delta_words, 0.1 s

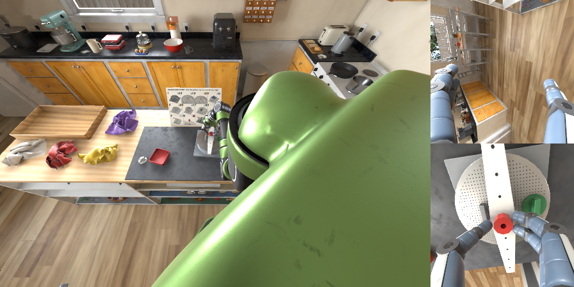R -30 779 615, 1 100 -1, 99 -1 -10, 30, tips 0 -24 145, 12 22 147, -12 23 147. L -544 656 -179, -82 57 9, 57 82 -6, 126, tips 0 75 145, 12 -74 147, -12 -74 147. Base. Head -54 56. Camera 922, 0 83 56, 100 0 0

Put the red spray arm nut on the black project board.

R right 1 cw 36 open 2t500499500i500502500m500501500 L right 0 B500500500
